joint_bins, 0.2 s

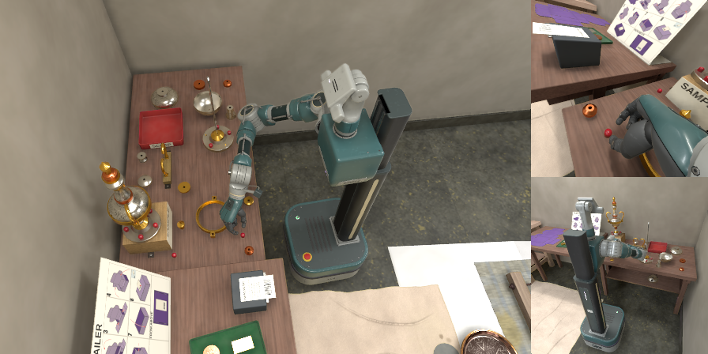R joints 55 27 -70 112 51 -62 48, 444 130 765, -21 29 -93, 80 60 1, 12, tips 15 28 124, 16 66 125, 6 44 74, -10 40 65, -21 39 59. Torso joints 552. Base. Camera 458 756 2165, -9 -51 -86, -98 18 0

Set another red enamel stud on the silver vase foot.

124 126 125 125 122 131 128 30 128 128 128 128 128 128 128 129 128 128 129 128 128 128 128 128 128 128 128
